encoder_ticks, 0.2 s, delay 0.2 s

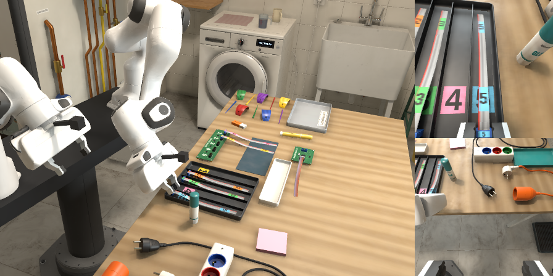R joints 54 -60 -71 164 -94 34 -132, 470 -360 208, 62 11 -78, 17 -99 0, 80. L joints 23 47 26 95 -89 41 -61, 604 -130 33, 65 1 -76, 14 -98 11, 16. Camera 1141 -875 747, -43 75 -51, 86 52 4
2666,1370,1236,3909,976,2440,549,80,2313,2585,2341,3128,1040,2516,1357,16

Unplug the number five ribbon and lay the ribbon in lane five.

2665,1370,1236,3909,976,2440,548,80,2313,2585,2341,3128,1040,2515,1355,31
